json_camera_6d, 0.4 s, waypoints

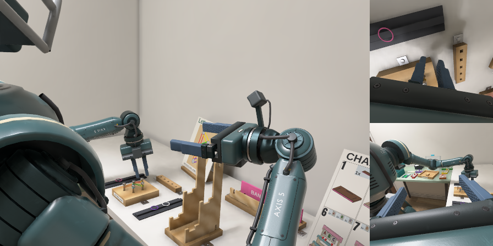R 18 26 658, -83 -10 56, 56 -28 78, 110. L -159 187 1179, 17 95 27, 96 -22 15, 24. Base. Camera 530, 3 -97 -25
{"right": {"position": [0.018, 0.026, 0.658], "rotation": [-0.076, -0.955, -0.286, 0.559, -0.278, 0.781], "gripper": 0.110}, "left": {"position": [-0.159, 0.187, 1.179], "rotation": [-0.206, -0.236, 0.950, 0.963, -0.219, 0.154], "gripper": 0.024}, "base": [0.000, 0.000, 0.000]}

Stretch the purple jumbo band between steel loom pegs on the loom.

{"right": {"position": [0.018, 0.026, 0.658], "rotation": [-0.076, -0.955, -0.286, 0.559, -0.278, 0.781], "gripper": 0.110}, "left": {"position": [-0.159, 0.180, 1.176], "rotation": [-0.206, -0.235, 0.950, 0.964, -0.219, 0.154], "gripper": 0.024}, "base": [-0.001, 0.000, 0.000]}
